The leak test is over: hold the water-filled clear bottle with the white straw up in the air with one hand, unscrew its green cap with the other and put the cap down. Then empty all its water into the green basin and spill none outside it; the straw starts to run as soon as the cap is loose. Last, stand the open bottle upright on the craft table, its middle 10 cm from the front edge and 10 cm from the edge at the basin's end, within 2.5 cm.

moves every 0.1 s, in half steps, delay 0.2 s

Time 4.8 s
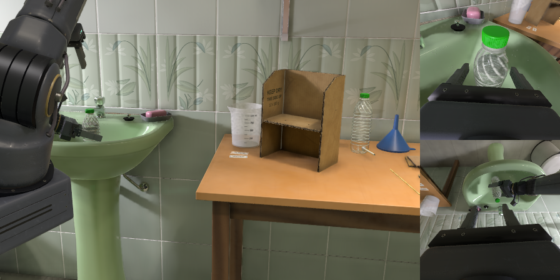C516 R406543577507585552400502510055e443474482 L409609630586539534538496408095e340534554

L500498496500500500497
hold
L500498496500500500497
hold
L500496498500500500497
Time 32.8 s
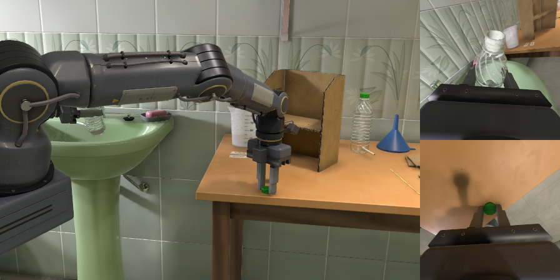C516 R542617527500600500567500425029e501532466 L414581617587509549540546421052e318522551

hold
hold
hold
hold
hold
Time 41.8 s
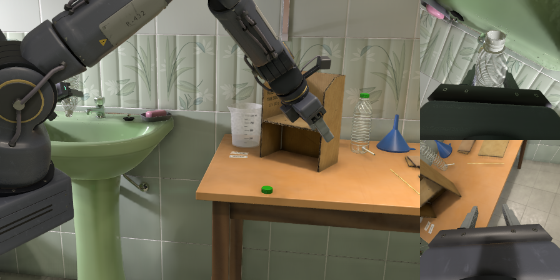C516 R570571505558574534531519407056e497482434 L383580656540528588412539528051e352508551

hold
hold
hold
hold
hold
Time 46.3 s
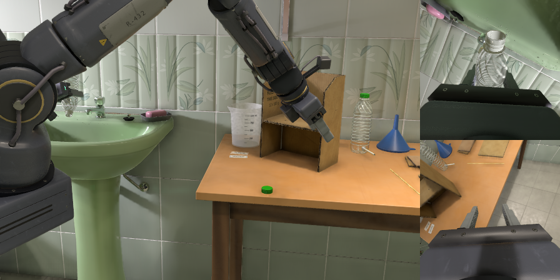C516 R570571505558574534531519407056e497482434 L383580656540528588412539528051e352508551

hold
hold
hold
hold
hold
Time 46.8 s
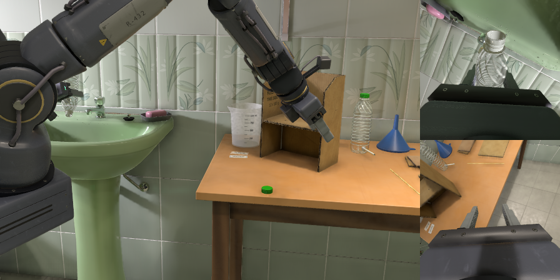C516 R570571505558574534531519407056e497482434 L383580656540528588412539528051e352508551

hold
hold
hold
L506492490498500496500
L512484478494500490500
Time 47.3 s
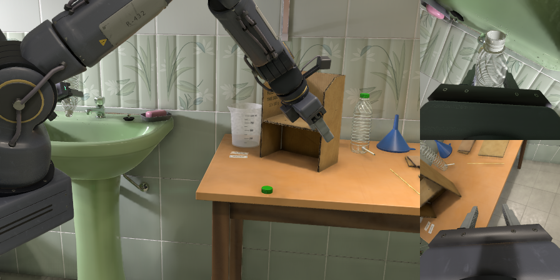C516 R570571505558574534531519407056e497482434 L383580656540528588412539528051e352508551

L528472458490502480500
L540466442484502472500
L551464434482504468500
L557468430480504468500
L559474430478504468500e486462484
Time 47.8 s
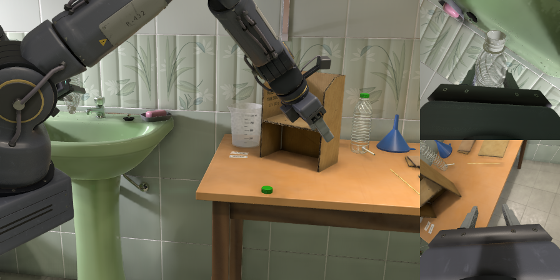C516 R570571505558574534531519407056e497482434 L387577650543528586417549526051e350500548

L563474428476502466500e486466484
L563476430476502468500e490472486
L567478431476504470500e496476486
L567482433476502470500e498480488
L567484431474502470500
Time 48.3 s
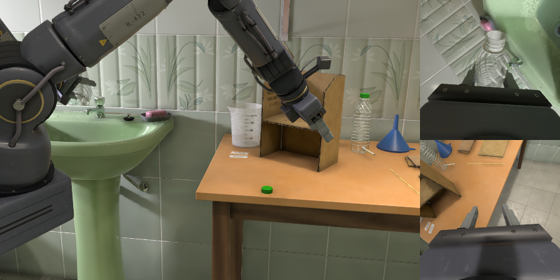C516 R570571505558574534531519407056e497482434 L404569631554530579438577514051e348489543

L569484431474502470500
L569486435474502472500
L571488433472502472500
L571488435472502474500e506498498
L571490435470502474500
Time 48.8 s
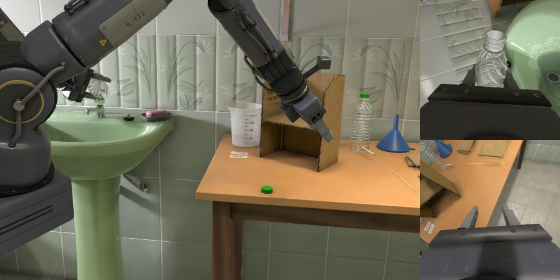C516 R570571505558574534531519407056e497482434 L422565614563531571460592495051e349485540

L571490435470502474500
L573492435470502474500
L572492437470502476500e546494488
L574496437468502478500e566486477
L576494439468502478500e572484469
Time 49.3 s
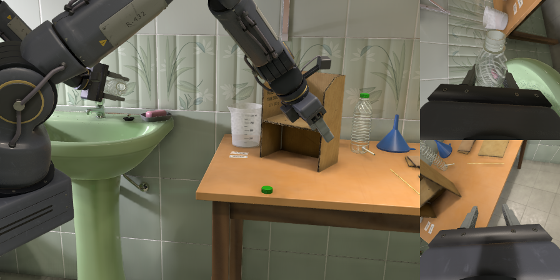C516 R570571505558574534531519407056e497482434 L441563597572532562482594471051e352484540

L574496441468500480500e568490469
L576496441466500480500e566494469
L576498441466500480500e564498470
L576500441464500482500e560504472
L576502445466500484500e554510476
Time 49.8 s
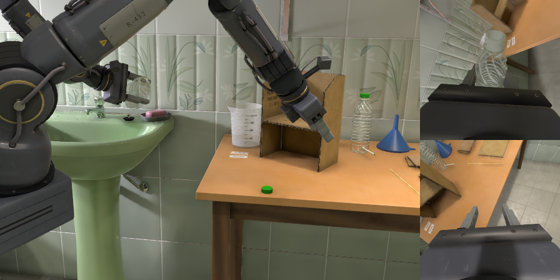C516 R570571505558574534531519407056e497482434 L461562582579534551499584445051e369481532

L578504445464500484500e552516478
L578506445464500484500e548522484
L580508445464500484500e544528490
L580508449464500486500e540536496
L582512451462500486500e542540494
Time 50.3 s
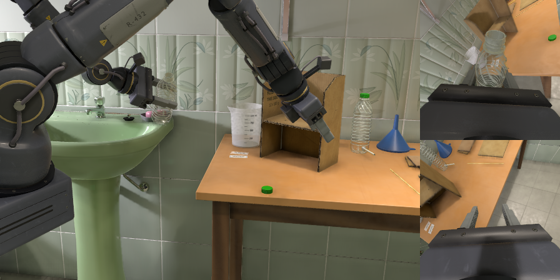C516 R570572505558574534531519407056e497482434 L480563569584536541510564424051e383483526

L580514453462500488500e548542488
L582518453462500488500e552546484
L580522459462498490500e550554486
L578530463462498492500e546566492
L578538465464500492500e540586502
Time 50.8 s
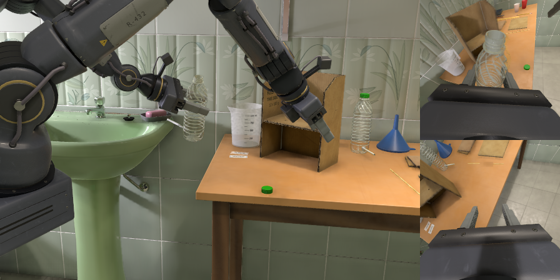C516 R570571505558574534531519407056e497482434 L504567555588537528517531406051e395493523

L576546469468500494500e528606514
L568558481480500496500
L558564490
L536558496
R498498498 L516542500
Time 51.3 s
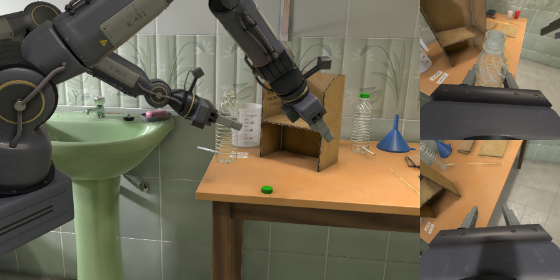C516 R570571505558574534531519407056e497482434 L525579547590539517518502402051e405516524

L502524504
L496518500500498500500
L494514500
L496510496
L496510498
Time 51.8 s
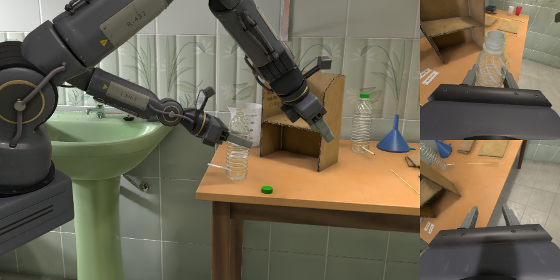C516 R570571505558574534531519407056e497482434 L531589547590539517518501402051e407534523

L496506498
hold
hold
hold
hold
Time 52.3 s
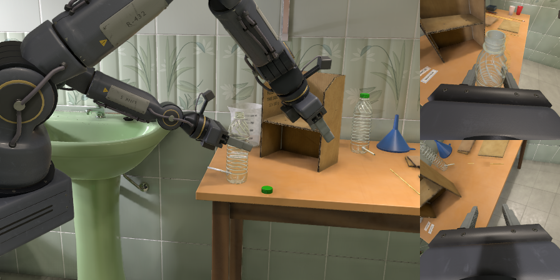C516 R570571505558574534531519407056e497482434 L531592547591538518519501402051e408536522

hold
hold
hold
hold
hold
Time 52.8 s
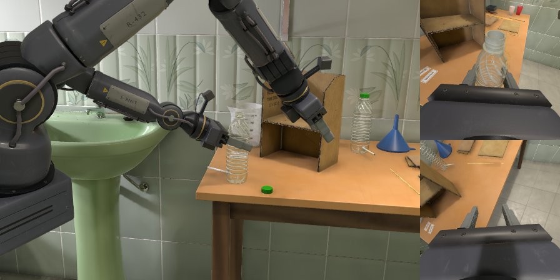C516 R570572505558574534531519407056e497482434 L531592547591538518519501402051e408536522

hold
L496500498
L496498498500500500539
hold
hold
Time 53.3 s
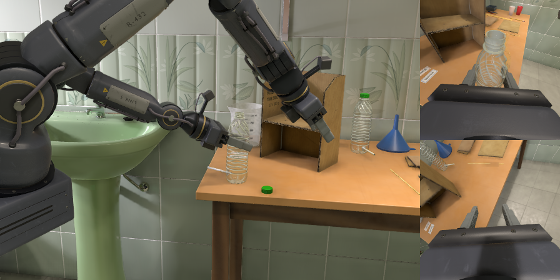C516 R570572505558574534531519407056e497482434 L531592547591538518519501402051e408536522

hold
hold
hold
hold
hold
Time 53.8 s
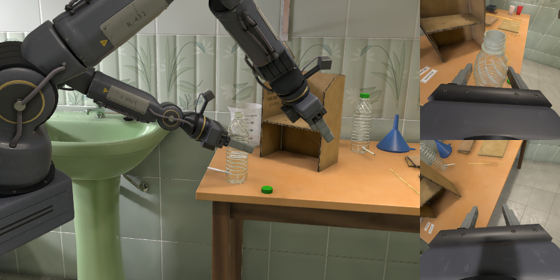C516 R570572505558574534531519407056e497482434 L531592547590539518519501402087e408536522

L496496496
L484492492500502500500
L466486490
L440474488500502504500
L416464483498502510500
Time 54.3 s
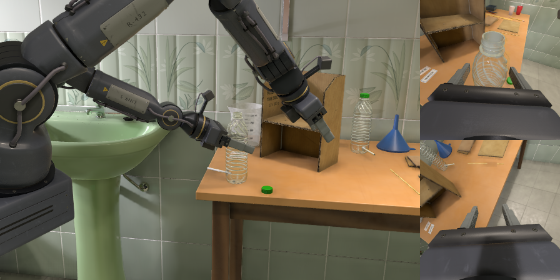C516 R570572505557574534531519407056e497482434 L530591546591539518519501402090e407533523

L404454481498506516500
L402450479496508522500
L414446479496510524500
L430450481496510524500
L450462486496510520500
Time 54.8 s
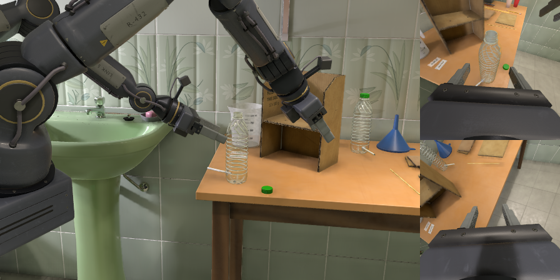C516 R570572505557574534531519407056e497482434 L512584543588546515516501401090e399504525

L470476490498506514500
L486488494
L496492496500502502500
hold
hold
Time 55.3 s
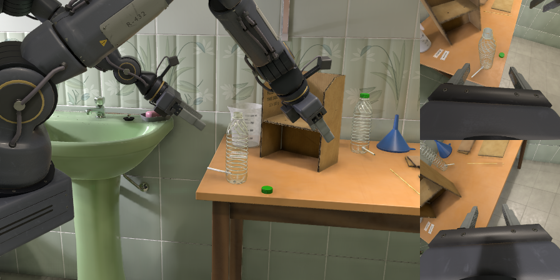C516 R570572505558574534531519407056e497482434 L499574540580560508510500400090e389493529

hold
L496498498
hold
hold
hold
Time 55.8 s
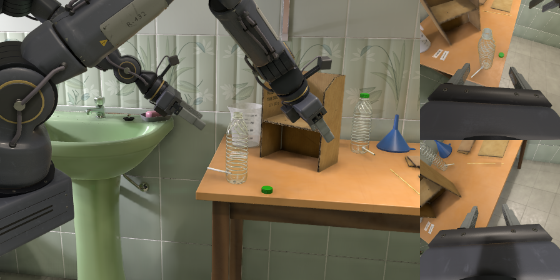C516 R570572505558574534531519407056e497482434 L499574540580560507509500400090e389493529

hold
hold
hold
hold
hold
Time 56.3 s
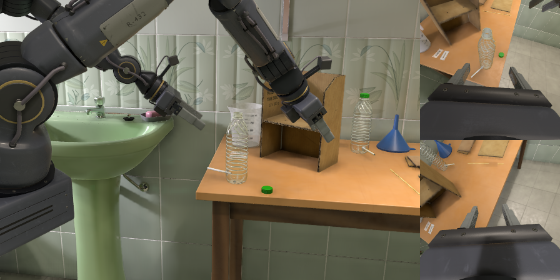C516 R570572505558574534531519407056e497482434 L499574540580560507509500400090e388493529

hold
hold
hold
hold
hold
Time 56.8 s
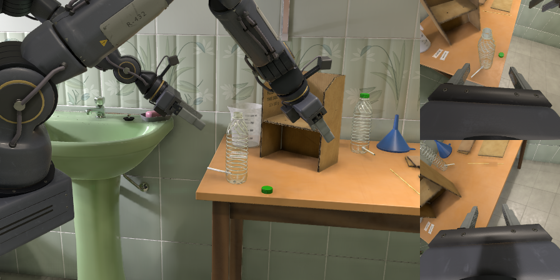C516 R570572505558574534531519407056e497482434 L499574540580560507509500400090e388493529

hold
hold
hold
hold
hold
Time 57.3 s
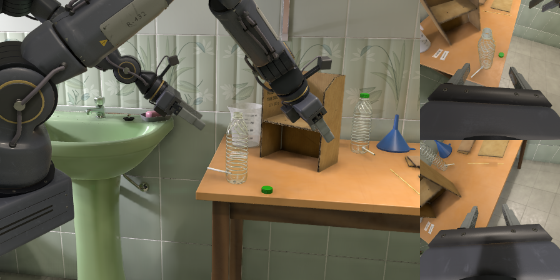C516 R570572505558574534531519407056e497482434 L499574540580560507509500400090e388493529

hold
hold
hold
hold
hold
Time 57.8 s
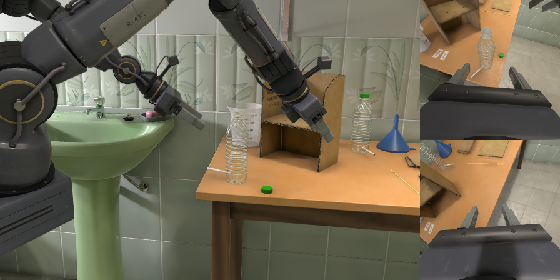C516 R570572505558574534531519407056e497482434 L499574540580560507509500400090e388493529

hold
hold
hold
hold
hold
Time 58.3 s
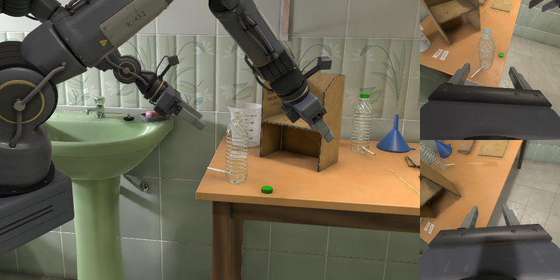C516 R570572505558574534531519407056e497482434 L499574540580560507509500400090e388493529

hold
hold
hold
hold
hold
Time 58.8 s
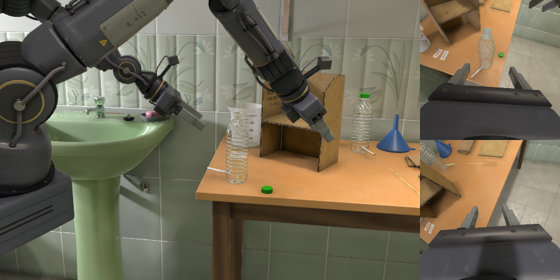C516 R570572505558574534531519407056e497482434 L499574540580560507509500400090e388493529

hold
hold
hold
hold
hold
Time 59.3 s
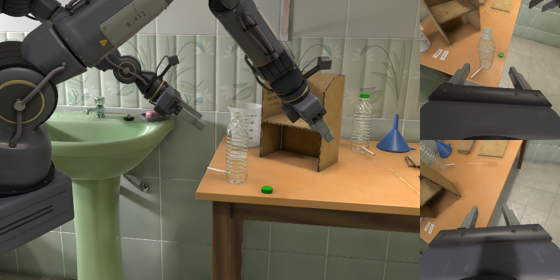C516 R570572505558574534531519407056e497482434 L499574540580560507509500400090e388493529

hold
hold
hold
hold
hold
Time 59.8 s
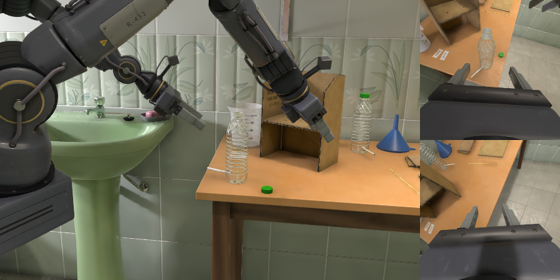C516 R570572505558574534531519407056e497482434 L499574540580560507509500400090e388493529

hold
hold
hold
hold
hold
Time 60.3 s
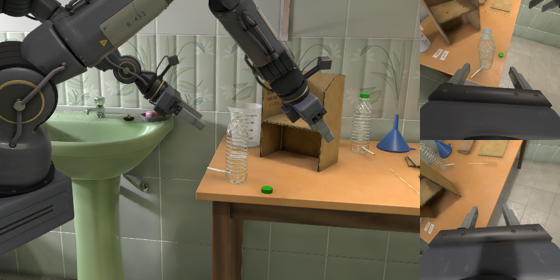C516 R570572505558574534531519407056e497482434 L499574540580560507509500400090e388493529

hold
hold
hold
hold
hold
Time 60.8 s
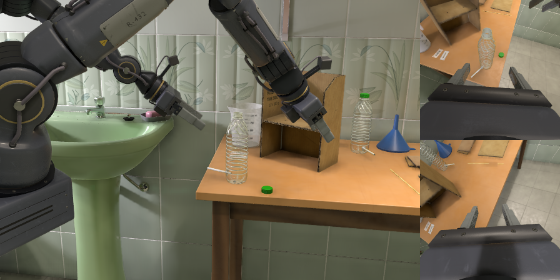C516 R570572505558574534531519407056e497482434 L499574540580560507509500400090e388493529

hold
hold
hold
hold
hold
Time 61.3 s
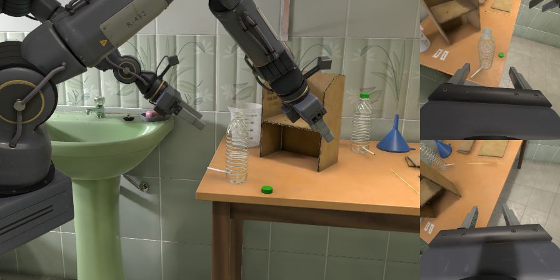C516 R570572505558574534531519407056e497482434 L499574540580560507509500400090e388493529

hold
hold
hold
hold
hold
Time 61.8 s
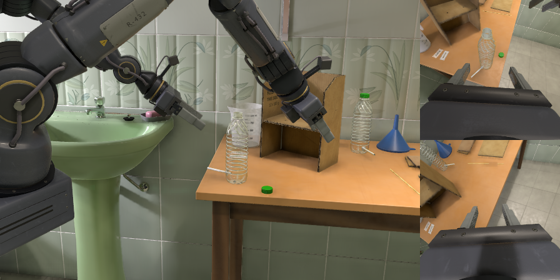C516 R570572505558574534531519407056e497482434 L499574540580560507509500400090e388493529

hold
hold
hold
hold
hold
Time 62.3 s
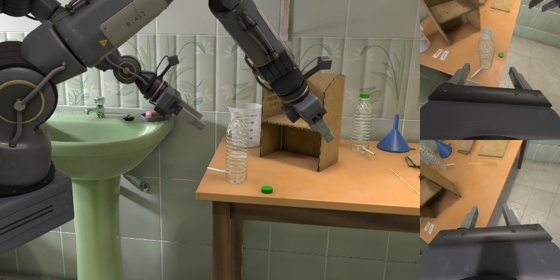C516 R570572505558574534531519407056e497482434 L499574540580560507509500400090e388493529

hold
hold
hold
hold
hold
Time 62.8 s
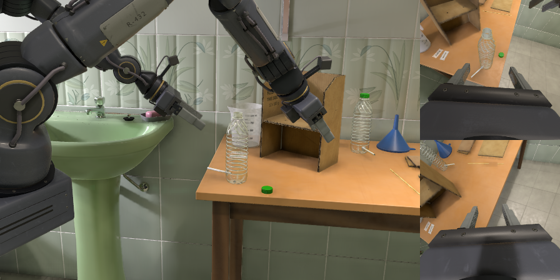C516 R570572505558574534531519407056e497482434 L499574540580560507509500400090e388493529

hold
hold
hold
hold
hold
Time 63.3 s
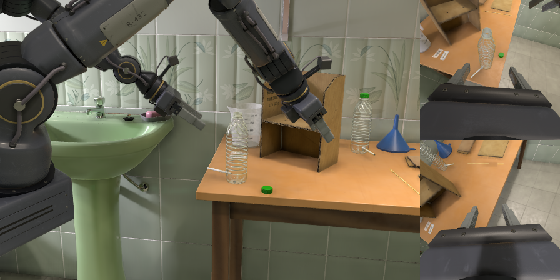C516 R570572505558574534531519407056e497482434 L499574540580560507509500400090e388493529

hold
hold
hold
hold
hold
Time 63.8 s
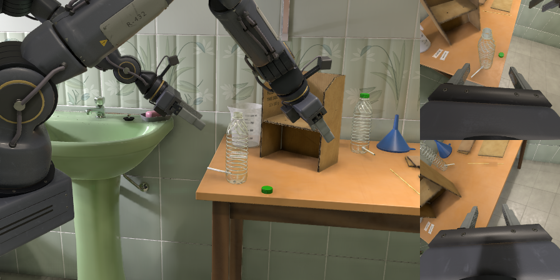C516 R570572505558574534531519407056e497482434 L499574540580560507509500400090e388493529

hold
hold
hold
hold
hold
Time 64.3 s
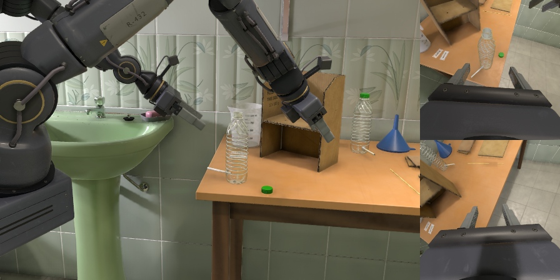C516 R570572505558574534531519407056e497482434 L499574540580560507509500400090e388493529

hold
hold
hold
hold
hold
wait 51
done
